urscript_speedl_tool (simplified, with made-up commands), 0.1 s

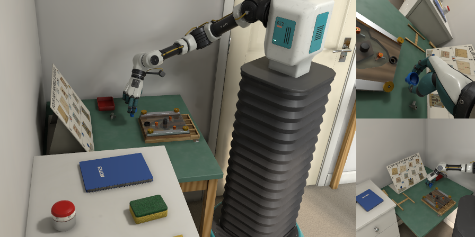R -155 884 1649, -20 98 3, -10 1 -99, 35, tips 14 21 124, 24 71 126, 6 71 125, -10 42 56, -22 42 51. Base. Camera 978, 3 49 87, 100 -6 0

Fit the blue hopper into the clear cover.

speedl(in_tool([0.148, 0.092, -0.032, -0.20, 0.05, -1.27]), a=5)
rq_move(201)
set_thumb([0.000, 0.000, 0.000])
set_index([0.000, 0.000, 0.000])
set_middle([0.000, 0.000, 0.000])
set_ring([0.000, 0.000, 0.000])
set_little([0.000, 0.000, 0.000])
set_base([0.000, 0.000, 0.00])
